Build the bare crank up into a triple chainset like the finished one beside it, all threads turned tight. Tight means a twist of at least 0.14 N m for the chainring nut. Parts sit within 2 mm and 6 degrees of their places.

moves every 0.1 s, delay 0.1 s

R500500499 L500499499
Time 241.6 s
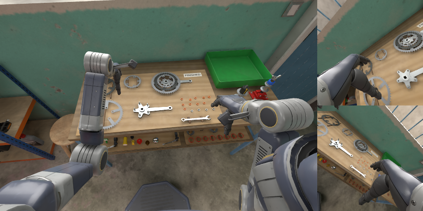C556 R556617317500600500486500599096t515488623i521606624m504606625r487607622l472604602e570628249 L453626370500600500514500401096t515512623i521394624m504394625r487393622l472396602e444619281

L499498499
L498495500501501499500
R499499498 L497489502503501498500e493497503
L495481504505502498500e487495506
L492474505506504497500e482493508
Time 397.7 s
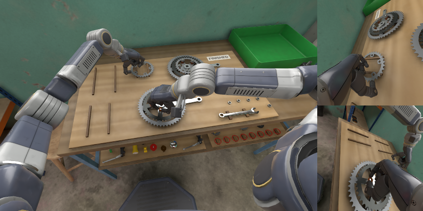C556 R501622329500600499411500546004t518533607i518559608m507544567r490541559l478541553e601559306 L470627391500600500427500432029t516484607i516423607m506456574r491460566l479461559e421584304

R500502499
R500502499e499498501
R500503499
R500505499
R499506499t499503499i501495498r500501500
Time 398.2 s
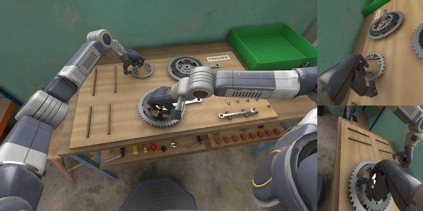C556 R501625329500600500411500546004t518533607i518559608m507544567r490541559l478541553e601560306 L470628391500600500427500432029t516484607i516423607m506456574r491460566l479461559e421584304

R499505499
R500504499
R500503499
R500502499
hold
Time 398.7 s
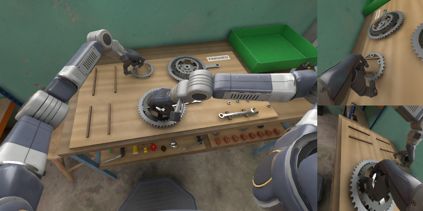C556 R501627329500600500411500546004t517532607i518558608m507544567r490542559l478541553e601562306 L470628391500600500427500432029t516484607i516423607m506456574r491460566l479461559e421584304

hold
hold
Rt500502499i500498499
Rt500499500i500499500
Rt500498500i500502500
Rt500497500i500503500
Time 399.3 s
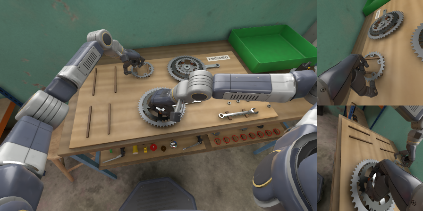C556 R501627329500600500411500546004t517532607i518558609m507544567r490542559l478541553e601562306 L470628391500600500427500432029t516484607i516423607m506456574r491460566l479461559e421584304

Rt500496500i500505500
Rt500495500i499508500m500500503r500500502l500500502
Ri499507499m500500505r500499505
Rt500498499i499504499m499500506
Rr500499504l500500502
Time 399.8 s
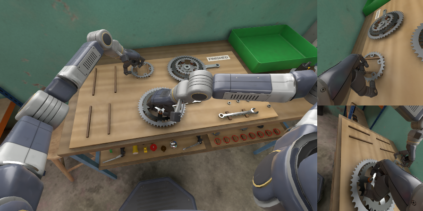C556 R501627329500600500411500546015t517526607i517567608m507543570r490541562l478541555e601562306 L470628391500600500427500432029t516484607i516423607m506456574r491460566l479461559e421584304

Rm500500503r500500502
Rr500500502
Rm500500501l500500502
R499496499
R499492498
R501487499l501499501
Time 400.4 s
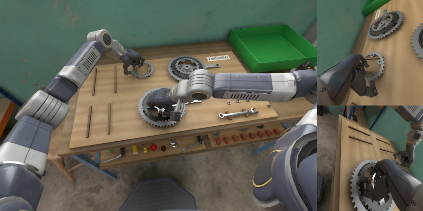C556 R501626329500600499411500546015t517526606i517567608m506543574r490541566l478541558e601562306 L470628391500600500427500432029t516484607i516423607m506456574r491460566l479461559e421584304

R505483501
R513483503501501500500
R526487508501503500500l500499501e518487481 Le501499501
R538492512500503500500
R547496515499504500500
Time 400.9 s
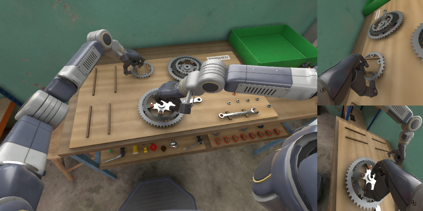C556 R509619331500600500412500548015t517526606i517567608m506543574r490540566l478539559e606556301 L470628391500600499427500432029t516484607i516423607m506456574r491460566l479461559e421584304

R551499517500504500500
R551500517500504500500
R551500516500504499500l501500500e516505467
R551500517500504499500e512505470 Le501500501
R552499517500504499500e508508475
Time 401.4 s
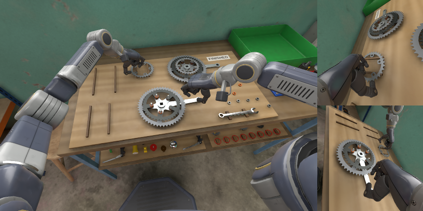C556 R537618341500600500416500555015t517526606i517567608m506543574r490540566l479539560e618557280 L470627391500600500427500432029t516484607i516423607m506456574r491460566l479461559e420584304

R552499517500504500500e506510478
R551499517500504500500e504510483
R551500517500504499500e503507487
R551500517500504499500e501507493
R551501517500504499500e500508497
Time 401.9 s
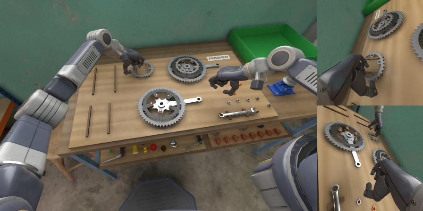C556 R566618350500600500421500561015t517526606i517567608m506543574r490540566l479539560e622561267 L470627391500600499427500432029t516484607i516423607m506456574r491460566l479461559e420584304

R546506515500504499500e499509500
R537512512501504500500e499508501
R525516508
R514517503500502499500
R505514501
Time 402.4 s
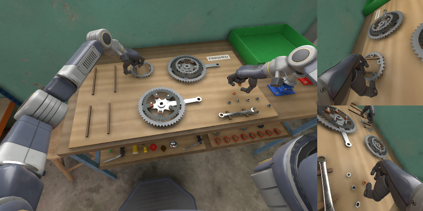C556 R587624357499600500425499566015t517526606i517567608m506543574r490540566l479539560e621566266 L470627391500600500427500432029t516484607i516423607m506456574r491460566l479461559e420584304

R501509500
R499504499
R499501499
hold
hold
hold
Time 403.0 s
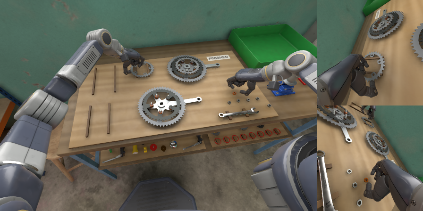C556 R588628358500600500426500567015t517526606i517567608m506543574r490540566l479539560e621569266 L470627391500600500427500432029t516484607i516423607m506456574r491460566l479461559e420584304

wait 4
R497503497500496500500
R496508496500492500500
R497509497500494500500
R499508499
R500506499
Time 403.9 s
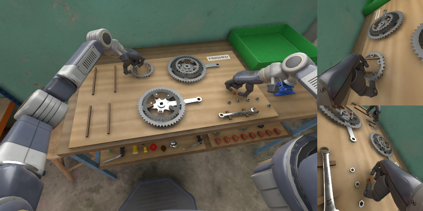C556 R587631357500600500421500561015t517526606i517567608m506543574r490540566l479539560e620571267 L470627391500600499427500432029t516484607i516423607m506456574r491460566l479461559e420584304

R499504499
R499502499
hold
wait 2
Rt501505500i501495500
hold
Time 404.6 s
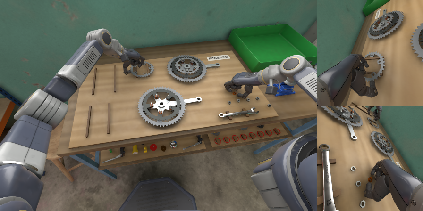C556 R587633357500600500421500561015t517526606i517567608m506543574r490540566l479539560e620573268 L470627391500600500427500432029t516484607i516423607m506456574r491460566l479461559e420584304

hold
Ri500495500
Rt500501500i500495500
Rt500502500i500495500
Rt500503500i501495500
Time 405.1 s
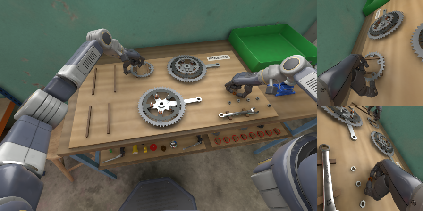C556 R587633357500600500421500561006t518531606i518560608m506543574r490540566l479539560e620573268 L470627391500600500427500432029t516484607i516423607m506456574r491460566l479461559e420584304

Rt500504500i501495500
Rt500500499i500499499
Rt500502498i500497498m500500498r500500498l500501498
R499499499m500500497r500500497l500500497
R499497499t501504498i501496498m500500497
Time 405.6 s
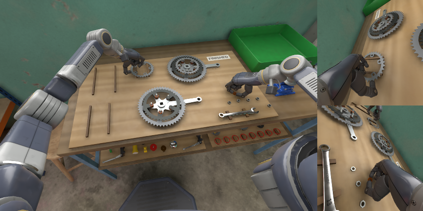C556 R587633357500600500421500561004t517532606i518558608m506543574r490541566l479539559e620573268 L470627391500600500427500432029t516484607i516423607m506456574r491460566l479461559e420584304

R499494499t500503499m500500497r500500497l500500498
R500492499m500500497r500500497l501501498
R499489499m500500497l501501498e501493502
R498486499e502489500
R495481498m500501498r500501498l500501498
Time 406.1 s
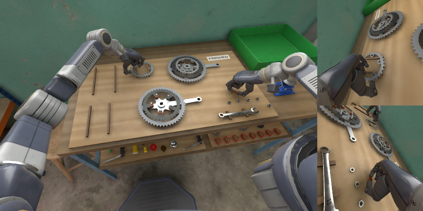C556 R587630357500600500421500561004t518532607i519558608m506543569r490540561l479540555e620571268 L470627391500600500427500432029t516484607i516423607m506456574r491460566l479461559e420584304

R490475497
R479474496
R464479495e500487507
R454487494e499487510
R451494493e498490512
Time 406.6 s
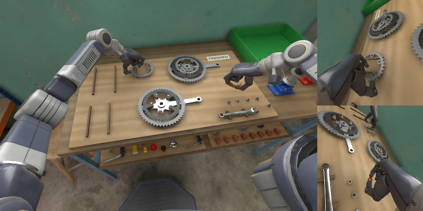C556 R577619356500600500421500561004t518532607i519558608m506544567r490541559l479541553e621564268 L470627391500600500427500432029t516484607i516423607m506456574r491460566l479461559e420584304

R450498493e496492517
R450499493e495490520
R450500492e493490523 Le502501501
R450499492e491490527
R450499493e489490529
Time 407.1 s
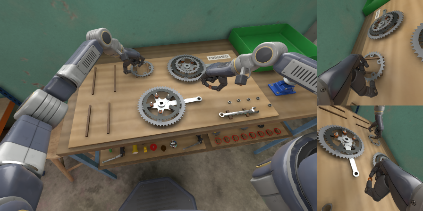C556 R550617353500600500421501561004t518532607i519558608m506544567r490541559l479541553e619557277 L470626391500600499427500432029t516484607i516423607m506456574r491460566l479461559e420584304

R450499493e486489531
R450500493e480489535
R450500493e478491535
R455499493e477494532
R465500494e479497526
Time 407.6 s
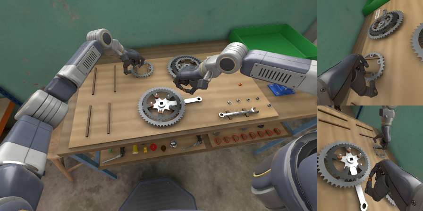C556 R523617349500600500421501561004t518533607i519558608m506544567r490541559l479541553e610552295 L470627391500600499427499432029t516484607i516423607m506456574r491460566l479461559e420584304

R476502495e486500517
R486503497e490502511
R493502498e495503506
Re497502503
R500500499500499500500
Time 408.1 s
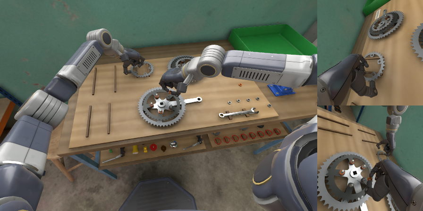C556 R511619348500600500421500561004t518533607i519558608m506544567r490541559l479541553e603551304 L470627391500600500427500432029t516484607i516423607m506456574r491460566l479461559e420584304

hold
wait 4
R500500499
hold
R500500499
hold
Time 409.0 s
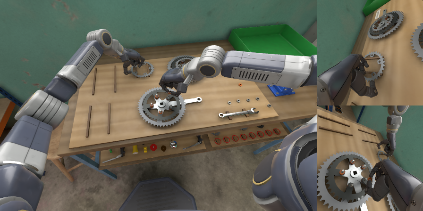C556 R511619348500600500420500560004t518533607i519558608m506544567r490541559l479541553e603552304 L470627391500600500427500432029t516484607i516423607m506456574r491460566l479461559e420584304

hold
Rt501503498
hold
hold
hold
hold
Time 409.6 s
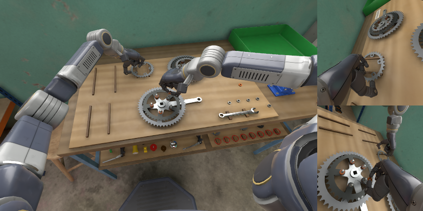C556 R511619348500600500420500560004t518533607i519558608m506544567r490541559l479541553e603552304 L470627391500600500427500432029t516484607i516423607m506456574r491460566l479461559e420584304

R497503497505500496500
R494506496509500492500
R493505497508500493500
R496504498506500495500
R498503498e494498505
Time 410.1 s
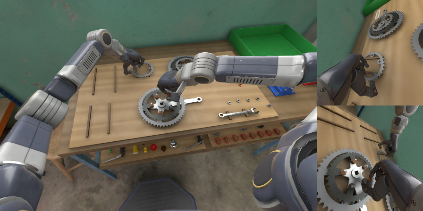C556 R510621348509599510420502560004t518533607i519558608m506544567r490541559l479541553e600550307 L470627391500600500427500432029t516484607i516423607m506456574r491460566l479461559e421584304

R500503498501500499500
R500503499
R499502499
R499502499
R500503499
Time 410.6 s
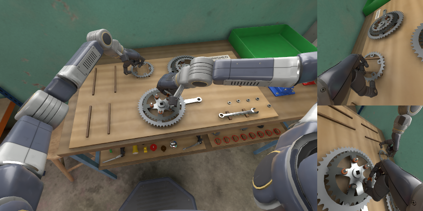C556 R509623348511599511420502560004t518533607i519558608m506544567r490541559l479541553e599550308 L470627391500600500427500432029t516484607i516423607m506456574r491460566l479461559e420584304

R500504499
R500505499
R500506499
R500505499
R499503499
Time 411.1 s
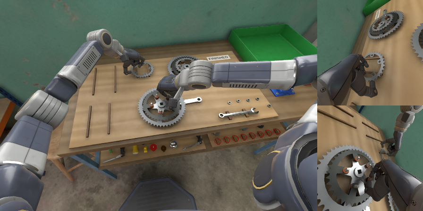C556 R510626348511599511420502560004t518533607i519558608m506544567r490541559l479541553e599552308 L470627391500600500427500432029t516484607i516423607m506456574r491460566l479461559e420584304

R499502499
hold
hold
hold
Rt500502499i500498499
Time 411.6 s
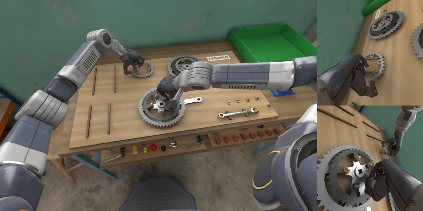C556 R510627348511599511420502560004t518533607i519558608m506544567r490541559l479541553e598553309 L470627391500600500427500432029t516484607i516423607m506456574r491460566l479461559e420584304

Rt501500500i500499500
Rt500498500i500502500
Rt500497501i500503500
Rt499495500i499506500
R500499499t499495500i499508500m500499504r500500502l500499502
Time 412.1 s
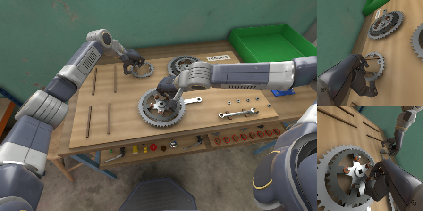C556 R510627348511599511420502560007t519530607i518560608m506544567r490541559l479541553e598553309 L470627391500600500427500432029t516484607i516423607m506456574r491460566l479461559e421584304

Rm500499505r500500503l500499504
Rt499498499i499504499m500500505r500500504l500499504
Rm500500504l500499504
Rr500500502
Rr500500502
R500498499m500500501
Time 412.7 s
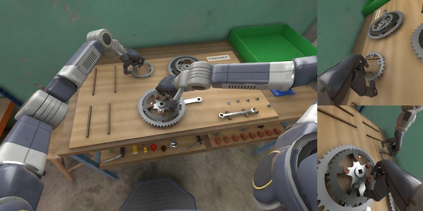C556 R510627348511599511420502560015t517526606i517568608m506544573r490541564l478539559e599553309 L470627391500600500427500432029t516484607i516423607m506456574r491460566l479461559e421584304

R500496499l501500501
R500492498r500499501
R501488499
R504484500
R514483503499501501500e509485489
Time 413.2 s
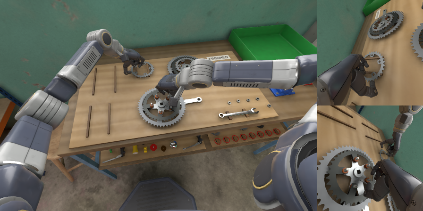C556 R510624348511599511420502561015t517526606i517568608m506543574r490540566l479539560e599551308 L470627391500600500427500432029t516484607i516423607m506456574r491460566l479461559e421584304

R527487506499502501500e518486480
R539492510499502501500e523491473
R548496512498502502500e525497468
R552498513498503502500e524503467
R553499514498503502500e522509468
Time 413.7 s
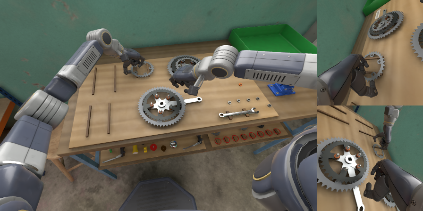C556 R527618352509599509422501563015t517526606i517568608m506543574r490540566l479539560e609545295 L470627391500600500427500432029t516484607i516423607m506456574r491460566l479461559e420584304

R553500514498503501500e519513470
R553500513499503501500e515517473
R553500513499502501500e511519478
R553500513498502501500e508516482
R552499513498503502500e505516487
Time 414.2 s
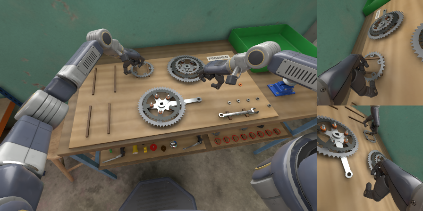C556 R556618360506600505426501567015t517526606i517568608m506543574r490540566l479539560e619552279 L470627391500600500427500432029t516484607i516423607m506456574r491460566l479461559e420584304

R552499514498503502500e503514492
R553500514499502501500e501514496
R552501513499502501500e499514502
R547506511498503501500e498510505
R538512510
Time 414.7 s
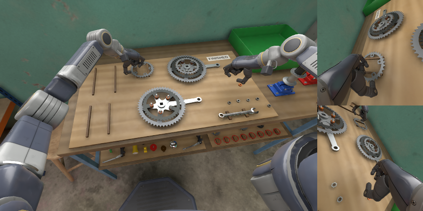C556 R586618367502600502429500571015t517526606i517568608m506543574r490540566l479539560e620561274 L470627391500600500427500432029t516484607i516423607m506456574r491460566l479461559e420584304

R526516507499502500500
R514517503
R506514500500501500500
R502508500
R500504499
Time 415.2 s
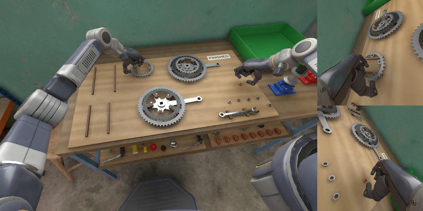C556 R599626370500600500432500573015t517526606i517568608m506543574r490540566l479539560e619566276 L470626391500600500427500432029t516484607i516423607m506456574r491460566l479461559e420584304

R498501499500500500500
hold
hold
hold
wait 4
R498503498500505500500
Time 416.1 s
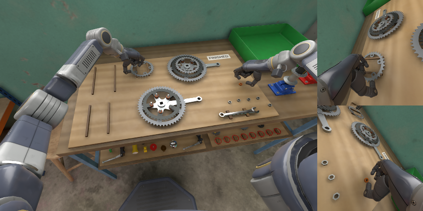C556 R599627370500600500432500573015t517526606i517568608m506543574r490540566l479539560e619567277 L470626391500600500427500432029t516484607i516423607m506456574r491460566l479461559e420584304

R497507497500509500500e501500496
R498509498501507500500e501499497
R499508499e499504501
R499507499500500500500e498507503
R499504499e499502502
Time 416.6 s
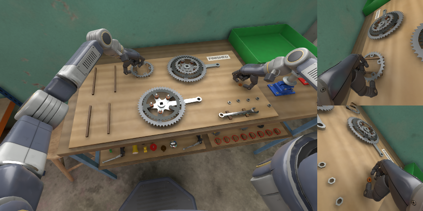C556 R598632370500600500439500579015t517526606i517568608m506543574r490540566l479539560e619568275 L470627391500600500427500432029t516484607i516423607m506456574r491460566l479461559e420584304

Re499502503
hold
hold
hold
Rt500504500i500496500
Rt500505500
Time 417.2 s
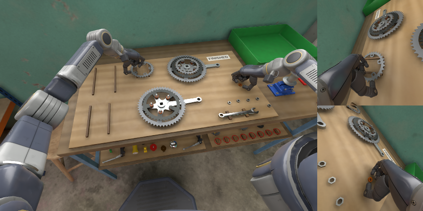C556 R598633370500600500439500579015t517526606i517568607m506543574r490540566l479539560e619569275 L470627391500600500427500432029t516484607i516423607m506456574r491460566l479461559e420584304

Ri500495500
Ri500495500
Ri500495500
Rt500501500i500495500
Rt501502500i501495500
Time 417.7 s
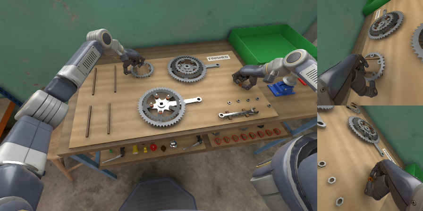C556 R598633370500600500439500579007t517531606i518562608m506543574r490540566l479539560e619569275 L470627391500600500427500432029t516484607i516423607m506456574r491460566l479461559e420584304

Rt501503500i501495500
Rt500504500i500495500
Rt500501499i500499499
Rt500502498i500497498m500500497r500500498l500500498
R500499499r500500497l500500497
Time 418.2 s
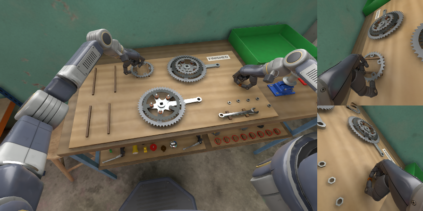C556 R598633370500600500439500579003t517532607i518558609m506543574r490540566l479539560e619569275 L470627391500600500427500432029t516484607i516423607m506456574r491460566l479461559e420584304

R500496499t501504498i501496498m500500497
R499493499m500500497r500500497l501500497
R499490499t500503498m500500497r500500497
R499487498t499502499m500500497l500501498
R497483498500501500500r499501499
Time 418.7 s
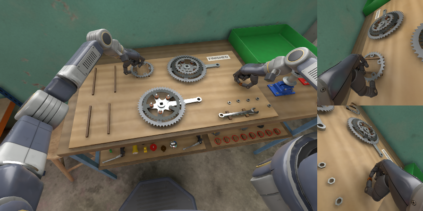C556 R598631370500600500439500579003t518533607i519558608m506544569r490540562l479539556e619568275 L470627391500600499427500432029t516484607i516423607m506456574r491460566l479461559e420584304

R491477496e503483497
R484473493500502500500
R471477487500502500500
R460483482500502500500
R453491479500503500500e502482493
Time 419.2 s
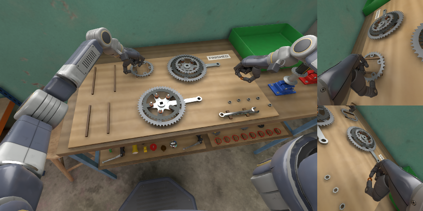C556 R591618367500600500441500581003t517533607i519558608m506544568r490541560l478540555e621559271 L470626391500600499427500432029t516484607i516423607m506456574r491460566l479461559e420584304

R452497479500503500500e500478498
R451500479500502501500e498479504
R451500479500502501500e496479508
R452498479500503500500t500503498
R452499478500503500500r500501499
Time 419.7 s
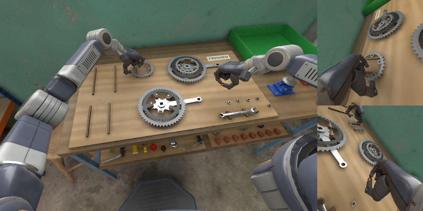C556 R565617356500600500444500583003t517533607i519558608m506544568r490541560l478540555e621548271 L470627391500600500427500432029t516484607i516423607m506456574r491460566l479461559e420584304

R451499478500503501500
R451500478499503501500m500500499l500500499e490496525
R451499479500503500500e490512529
R452499480500503500500
R453499480500503501500r500500499
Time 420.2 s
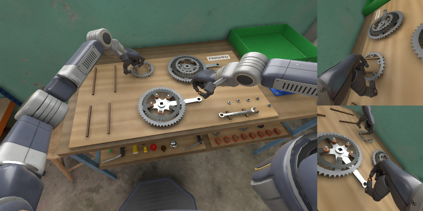C556 R539617345500600500449500586003t517533607i519558608m506544567r490542560l478540554e616542283 L470627391500600500427500432029t516484607i516423607m506456574r491460566l479461559e420584304

R454500480500503500500
R460501482500503500500e476511537
R470501486e479507528
R482502491
R490503495500501500500i500497499
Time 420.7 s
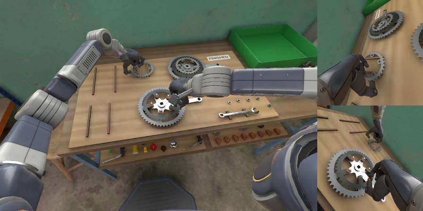C556 R516618336500600500453500588003t517533607i519558608m506544567r490541559l478540554e606549301 L470627391500600499427500432029t516484607i516423607m506456574r491460566l479461559e421584304

Rr500500501
Rm500500501l501500501
Rt501502498i501496498
hold
hold
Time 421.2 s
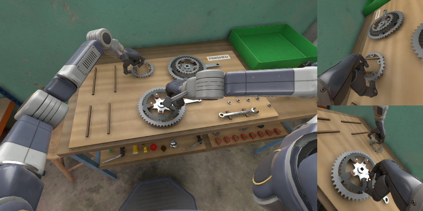C556 R514619335500600500453500588003t517533607i518558609m506543567r490541560l479540554e603551304 L470627391500600500427500432029t516484607i516423607m506456574r491460566l479461559e420584304

hold
R500500499
hold
hold
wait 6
R498504499499500507500
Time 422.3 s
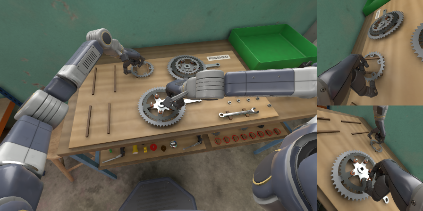C556 R514619335500600500453500588003t518533606i519558609m506544568r490541560l479540555e603551304 L470627391500600500427500432029t516484607i516423607m506456574r491460566l479461559e420584304

R496507500498500514500
R497505500498500513500
R498503500499500508500
R499503499499500504500
R499504499t499502499
